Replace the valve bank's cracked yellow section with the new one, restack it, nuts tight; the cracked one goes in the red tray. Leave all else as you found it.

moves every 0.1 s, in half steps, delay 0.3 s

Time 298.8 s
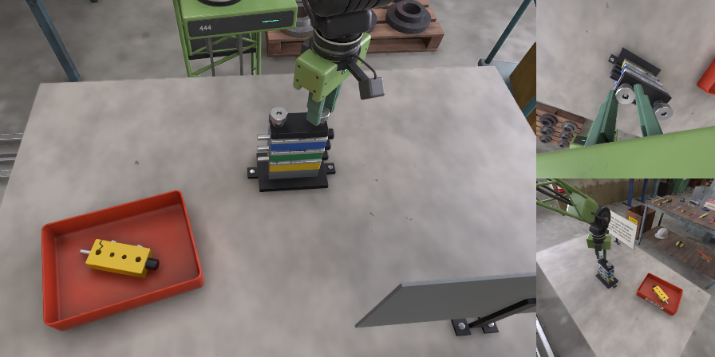C558 R529624356500600500432500427027e499504452

hold
hold
R500500500500500500516
hold
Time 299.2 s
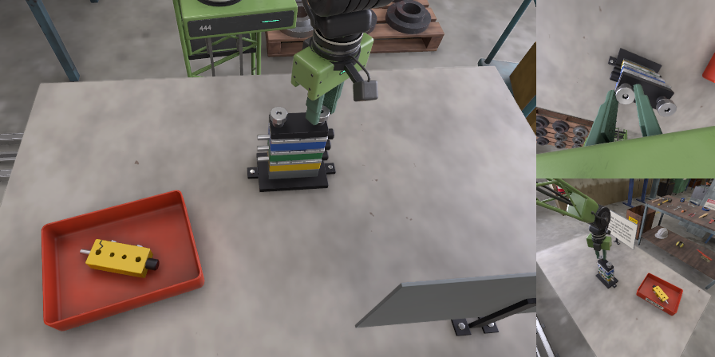C558 R529624356500600500424500435027e499504452

hold
hold
hold
R500492500
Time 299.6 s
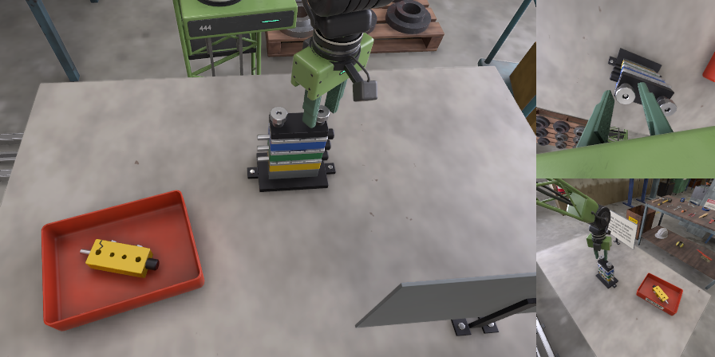C558 R529624356500600500424500436043e499504452

R500480500
R500462500
R500448500
R500436500
R500432500
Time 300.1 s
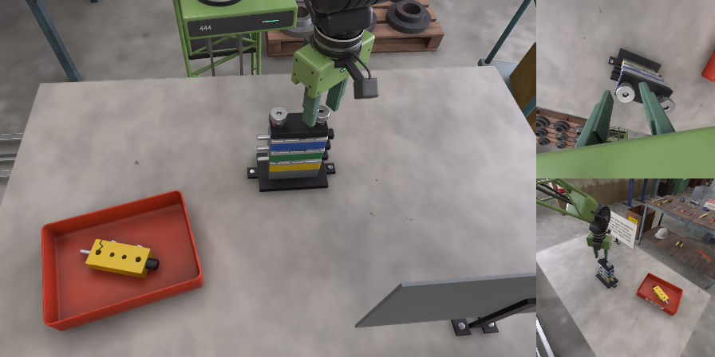C558 R529622356500600500424500436043e499504453

R500434500
R500442500
R500458500
R500476500
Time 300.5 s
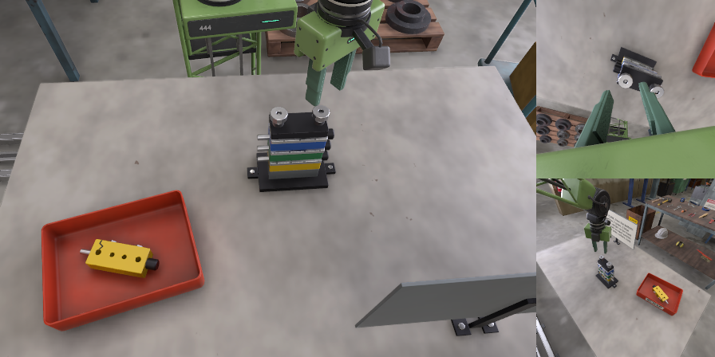C558 R529609356500600500424500436043e497501457

R500488500
hold
hold
hold
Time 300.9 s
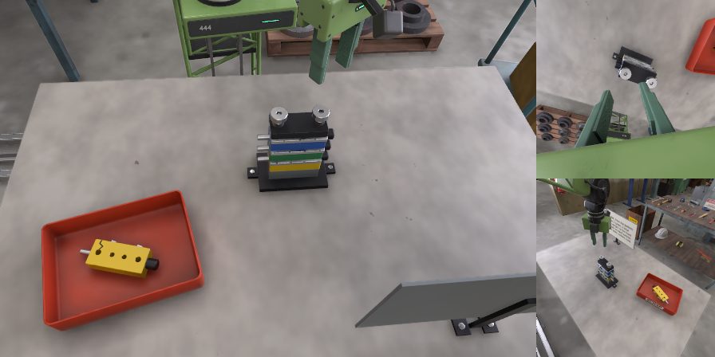C558 R529600356500600500424500436043e496499460

hold
hold
hold
hold
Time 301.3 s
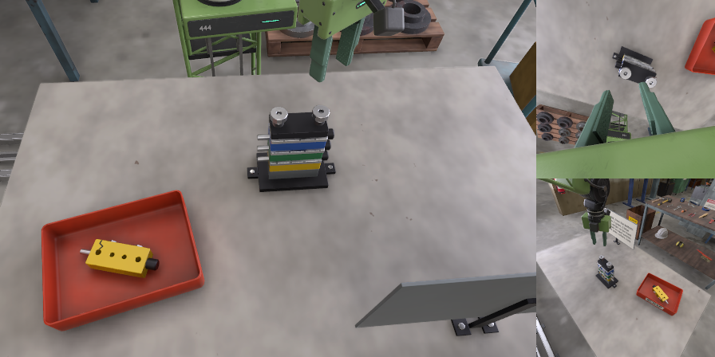C558 R529599356500600500424500436043e496499460

hold
hold
hold
hold
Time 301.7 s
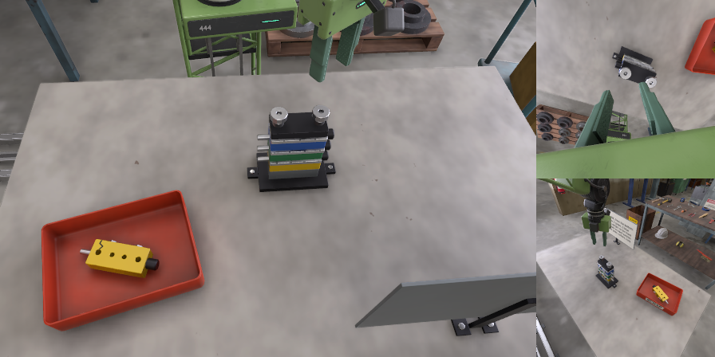C558 R529599356500600500424500436043e496499460

done
